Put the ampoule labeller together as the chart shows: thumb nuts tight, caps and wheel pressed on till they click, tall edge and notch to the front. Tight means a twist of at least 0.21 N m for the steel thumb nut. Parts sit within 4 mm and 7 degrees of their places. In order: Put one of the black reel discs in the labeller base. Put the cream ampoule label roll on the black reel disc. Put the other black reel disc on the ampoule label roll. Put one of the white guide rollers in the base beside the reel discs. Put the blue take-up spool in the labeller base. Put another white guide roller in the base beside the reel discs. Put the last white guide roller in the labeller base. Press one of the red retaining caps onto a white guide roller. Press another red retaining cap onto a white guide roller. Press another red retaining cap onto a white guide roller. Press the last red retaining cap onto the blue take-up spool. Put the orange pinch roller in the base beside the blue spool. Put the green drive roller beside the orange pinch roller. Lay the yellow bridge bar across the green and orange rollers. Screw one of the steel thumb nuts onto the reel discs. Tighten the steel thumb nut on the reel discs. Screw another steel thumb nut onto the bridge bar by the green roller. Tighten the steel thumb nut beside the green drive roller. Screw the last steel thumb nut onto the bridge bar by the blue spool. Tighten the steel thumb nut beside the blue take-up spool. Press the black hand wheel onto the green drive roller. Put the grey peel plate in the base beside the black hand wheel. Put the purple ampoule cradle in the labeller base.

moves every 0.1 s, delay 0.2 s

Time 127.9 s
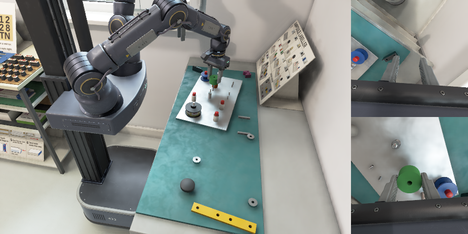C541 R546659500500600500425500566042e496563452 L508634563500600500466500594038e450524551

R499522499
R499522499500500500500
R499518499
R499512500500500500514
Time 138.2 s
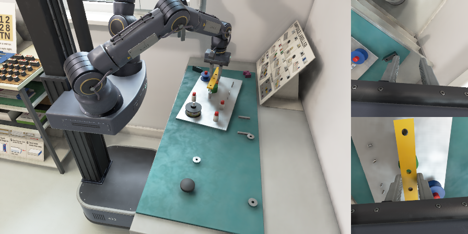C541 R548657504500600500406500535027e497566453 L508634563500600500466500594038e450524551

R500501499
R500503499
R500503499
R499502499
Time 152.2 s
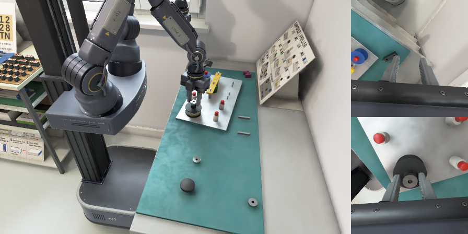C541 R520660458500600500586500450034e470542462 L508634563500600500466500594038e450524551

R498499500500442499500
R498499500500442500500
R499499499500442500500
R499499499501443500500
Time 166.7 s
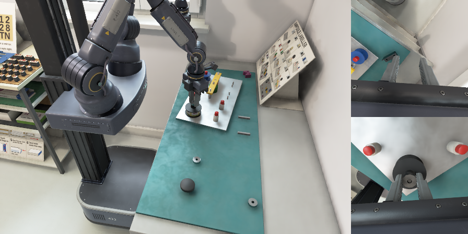C541 R520661458500600500557500418025e469543465 L508634563500600500466500594038e450524551

hold
R499499498500496500500
R499499498500477499500
R498499499500455499500
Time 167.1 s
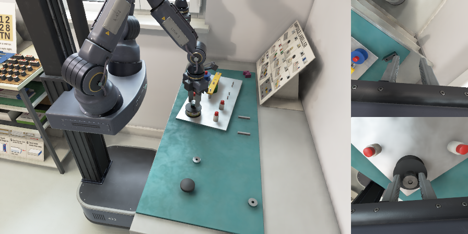C541 R520661459500600500558500418034e469543466 L508634563500600500466500594038e450524551

R498499500500444500500
R499499500500443500500
R500499499501442500500
R499499499501441500500
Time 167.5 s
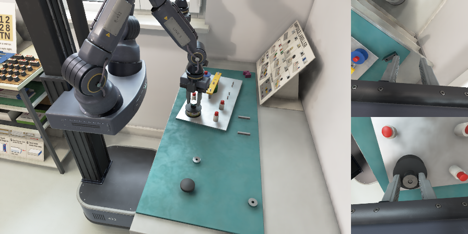C541 R520661458500600500595500469034e471541459 L508634563500600500466500594038e450524551

R499499499500443499500
R498499499500442499500
R498499499500442500500
R499500499500443500500
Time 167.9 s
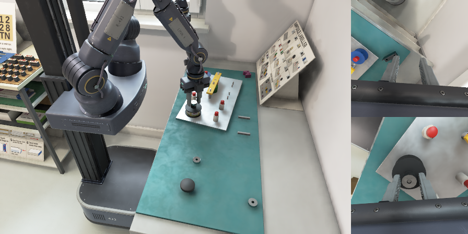C541 R520661458500600500585500552034e475539448 L508634563500600500466500594038e450524551

R499500499500443500500
R499499499500441500500
R499499499500442500500
R499499499501442500500
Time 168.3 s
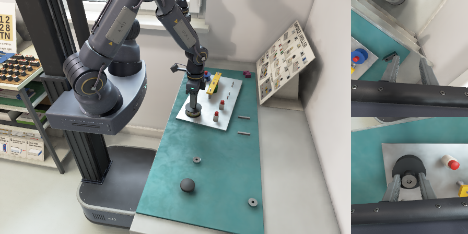C541 R520661458500600500517500599034e479538438 L508634563500600500466500594038e450524551

R499500499501442500500
R499500498500442499500
R499499499500443499500
R499499499500442500500
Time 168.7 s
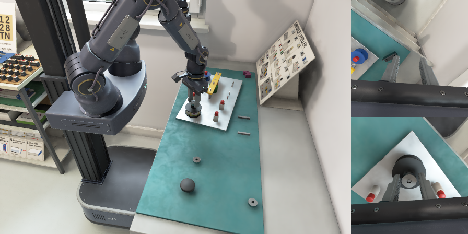C541 R520661458500600500437500577034e483540428 L508634563500600500466500594038e450524551

R500499499500441500500
R500500499500442500500
R500500500500442499500
R499500500501442499500
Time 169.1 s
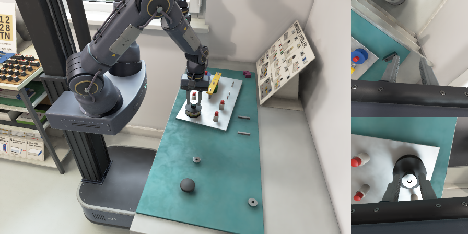C541 R520661458500600500400500503034e486543419 L508634563500600500466500594038e450524551

R499499500500442500500
R499499499500442500500
R499499500500441500500
R499500500500442499500
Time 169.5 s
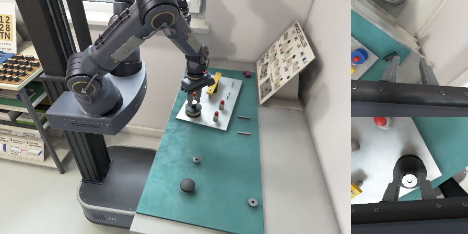C541 R520661458500600500432500426034e489547411 L508634563500600500466500594038e450524551

R500500500501442499500
R499500500501442500500
R499499500500441500500
R499499500500446499466
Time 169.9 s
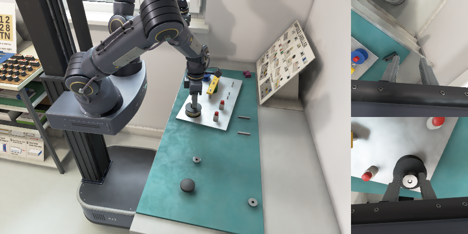C541 R520661458500600500511500401034e492553404 L508634563500600500466500594038e450524551

R499499500500465500500
R498500499500487500500
hold
hold
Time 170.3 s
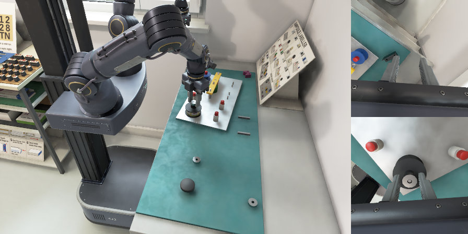C541 R520661458500600500568500426028e494557400 L508634563500600500466500594038e450524551

hold
R498500499500504500500
R499500499500523500500
R499500499500545500500
R499500500500557500500
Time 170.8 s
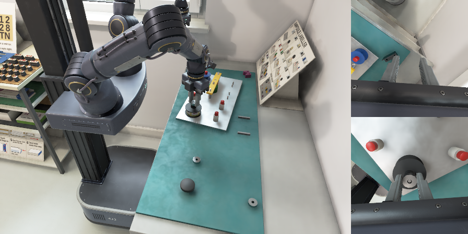C541 R520661458500600500566500425026e494557400 L508634563500600500466500594038e450524551

R499500499500558501500
R499500499500558501500
R499500499500557500500
R499500499500559500500
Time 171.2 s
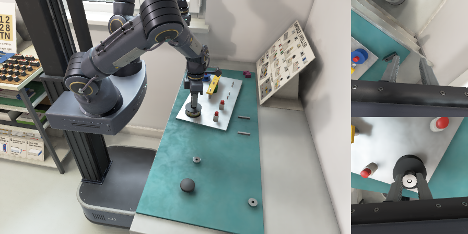C541 R520661458500600500498500400025e492552405 L508634563500600500466500594038e450524551

R499500499500558500500
R499500499500559501500
R498500499500557501500
R498500500500557500500
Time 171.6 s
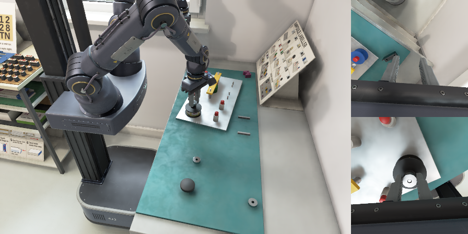C541 R520661458500600500423501437025e489547412 L508634563500600500466500594038e450524551

R498500500499557501500
R498500500500558501500
R498500500500558501500
R498500500500558501500
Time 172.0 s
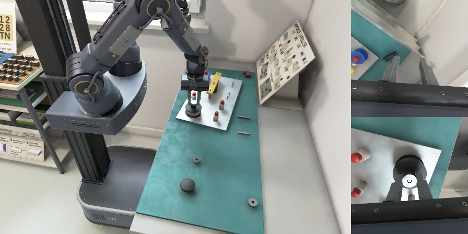C541 R520661458500600500401500516025e486543420 L508634563500600500466500594038e450524551

R498500500500558501500
R498501500500559501500
R498501500500558501500
R498501500500558501500
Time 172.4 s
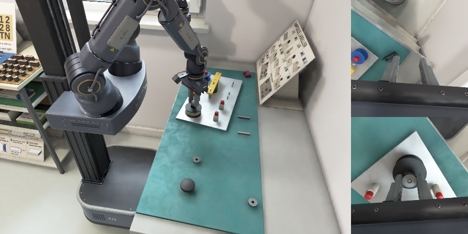C541 R520661458500600500448500585025e482540429 L508634563500600500466500594038e450524551

R499501500500557501500
R499501500500558501500
R499501500500558500500
R499501500500557500500
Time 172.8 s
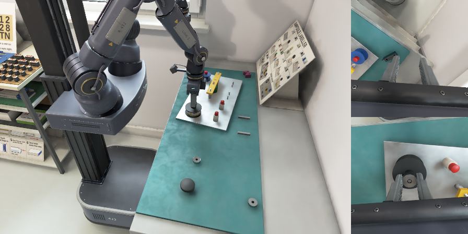C541 R520661458500600500530500595025e479538438 L508634563500600500466500594038e450524551

R499501500500558500500
R499501500500558501500
R499501500500557501500
R499501500500558500500
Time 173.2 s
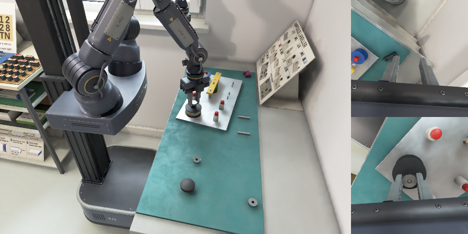C541 R520661458500600500592500540025e475539449 L508634563500600500466500594038e450524551

R499501500500558500500
R499501500500558501500
R499501500500553501500
R499501500500534500500
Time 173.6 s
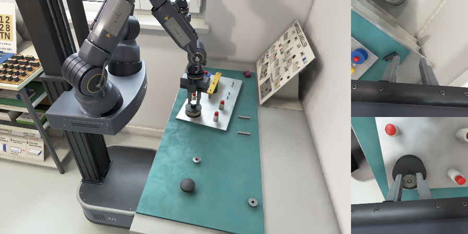C541 R520661458500600500590500457025e471541459 L508634563500600500466500594038e450524551

hold
R499501500
hold
R499499499500500500500
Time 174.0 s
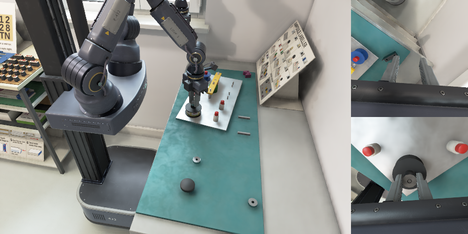C541 R520661458500600500557500418025e469543466 L508634563500600500466500594038e450524551

hold
hold
hold
R499499499500499500514
R499499499500500500509
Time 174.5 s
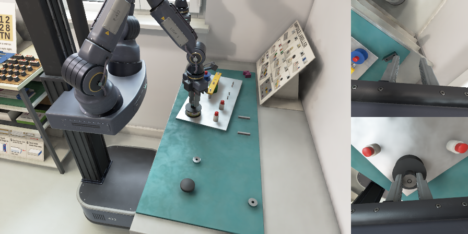C541 R520661458500600500556500417025e469543466 L508634563500600500466500594038e450524551

R499499499500500500500
hold
R499500500
hold
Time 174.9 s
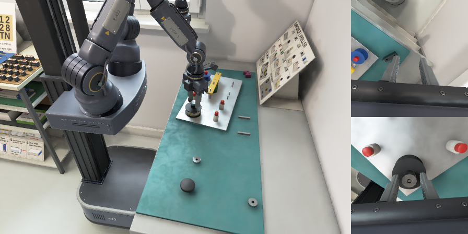C541 R520661458500600500557500418039e469543465 L508634563500600500466500594038e450524551

R499500500500498500500
R498500500500480500500
R499501500500456500500
R499500499500443500500
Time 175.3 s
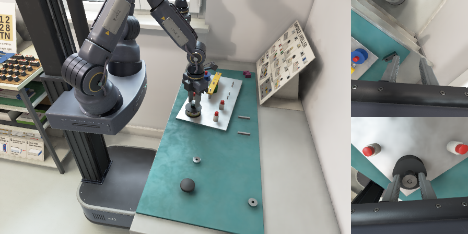C541 R520661458500600500560500420034e469543466 L508634563500600500466500594038e450524551

R499500499500439500500
R498499499500439500500
R498499500501439500500
R498499499501439500500
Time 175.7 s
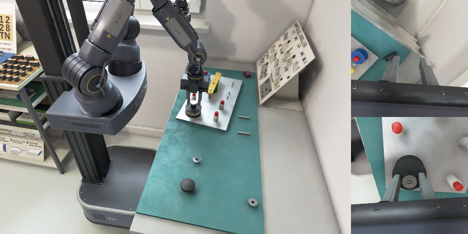C541 R520662458500600500600500490034e473540457 L508634563500600500466500594038e450524551

R499499499500439500500
R499499499500440499500
R499499499500439499500
R499500499500438500500
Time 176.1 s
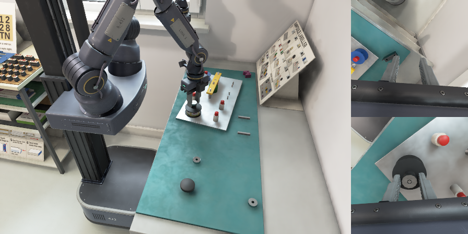C541 R520661458500600500570500572034e477539446 L508634563500600500466500594038e450524551

R499500499500440500500
R499499499501439500500
R499499498500440500500
R499499498500440500500
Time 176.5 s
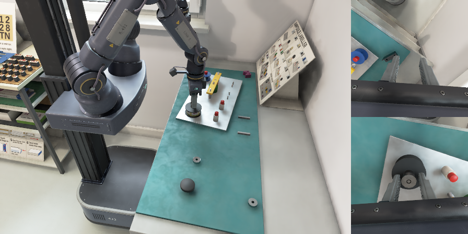C541 R520662458500600500485500599034e481539435 L508634563500600500466500594038e450524551

R499500499500439500500
R499500499500439499500
R500499499500442499466
R500499499500461500500
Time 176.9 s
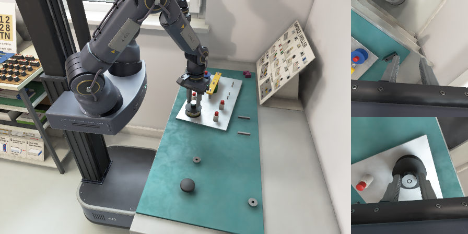C541 R520662458500600500414500550034e484541425 L508634563500600500466500594038e450524551

R499500500500483500500
hold
R499499500500500500500
hold
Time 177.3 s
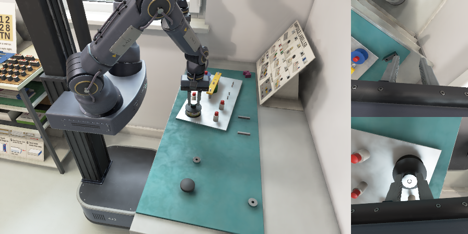C541 R520662458500600500400500506026e486544419 L508634563500600500466500594038e450524551

R499499500501502500500
R499499500501519500500
R499499500500541500500
R499500500500553500500
R498500500500556500500
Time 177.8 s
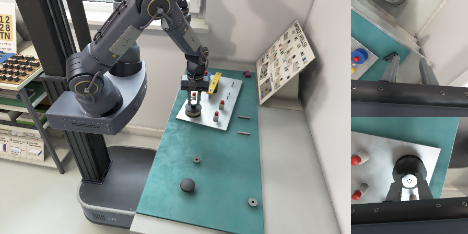C541 R520662458500600500401500517025e486543420 L508634563500600500466500594038e450524551

R498500500500557500500
R498500500500558501500
R498500500500558501500
R499500500500555501500
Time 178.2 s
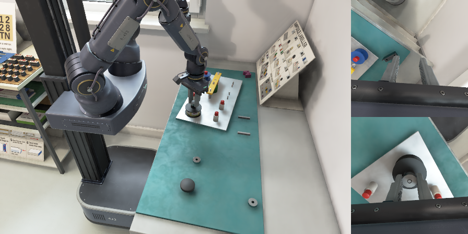C541 R520662458501600500443500582025e483540428 L508634563500600500466500594038e450524551

R499500500500539501500
R499500500500515500500
hold
hold
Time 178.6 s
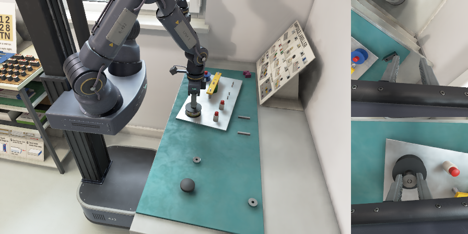C541 R520662458500600500514500599025e480539437 L508634563500600500466500594038e450524551

R499500500500511500500
R499500500500522500500
R499500500500527500500
R499500500500527500500
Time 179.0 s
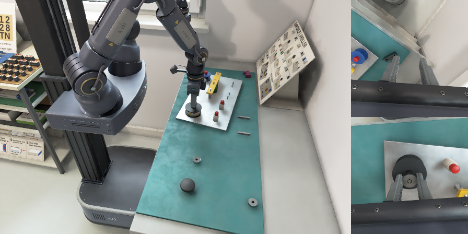C541 R520662458500600500523500597025e480539438 L508634563500600500466500594038e450524551

R499500500500527500500
R499500500500527500500
R499500501500528500500
R499500501500527500500
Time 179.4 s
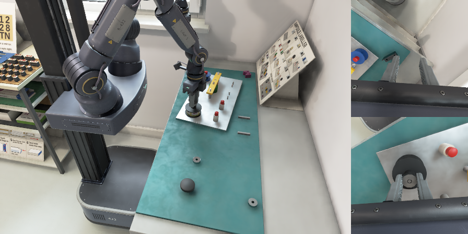C541 R520662458500600500558500581025e478538442 L508634563500600500466500594038e450524551

R499500501500520500500
R499500500500513500500
R499499500500499500500
hold
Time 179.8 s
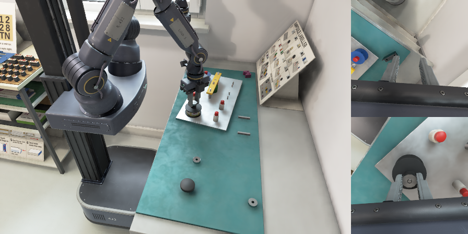C541 R520662458500600500583500555025e476539447 L508634563500600500466500594038e450524551

hold
hold
hold
R499499500500504500500
R499499501501510500500
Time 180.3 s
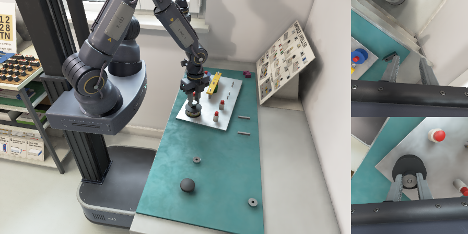C541 R520662458500600500583500555025e476539447 L508634563500600500466500594038e450524551

R499499501501513500500
R499499501501512500500
R499499501500509500500
hold
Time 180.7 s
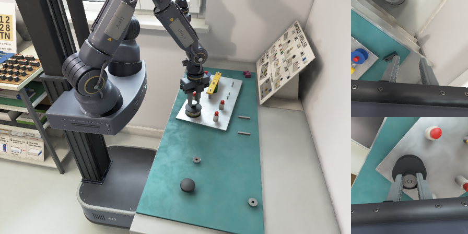C541 R520662458500600500589500546025e476539448 L508634563500600500466500594038e450524551

hold
R499499500500500500500
hold
hold
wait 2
